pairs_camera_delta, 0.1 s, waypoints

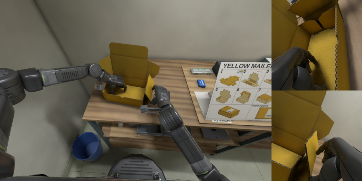R 93 25 623, -22 12 97, 19 -97 16, 39, tips 15 10 124, 15 83 126, 6 43 74, -10 40 66, -22 39 60. L -105 6 716, 1 61 79, -95 24 -18, 38, tips 16 -10 124, 15 -82 125, 6 -43 73, -10 -40 65, -21 -39 58. Base. Head 2 50. Camera 1402, 0 -62 -78

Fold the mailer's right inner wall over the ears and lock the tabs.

R: position x=-39 y=-12 z=-3 rotation rx=-4.7 ry=+0.3 rz=-8.2 grip=-1 thumb thumb_x=+1 thumb_y=+0 thumb_z=+0 index index_x=+0 index_y=-1 index_z=-1 middle middle_x=+0 middle_y=+0 middle_z=+1 ring ring_x=+0 ring_y=-1 ring_z=+0 little little_x=+1 little_y=+0 little_z=+0 | L: position x=-4 y=+16 z=+13 rotation rx=-0.6 ry=-0.4 rz=+0.4 grip=-2 thumb thumb_x=-1 thumb_y=-1 thumb_z=+1 index index_x=-1 index_y=+0 index_z=+0 middle middle_x=+0 middle_y=+0 middle_z=-1 ring ring_x=+0 ring_y=+0 ring_z=+0 little little_x=+1 little_y=+0 little_z=-1 | base forward=+0 left=+0 turn_left=-0.1 | head pan=+0.5 tilt=-0.3
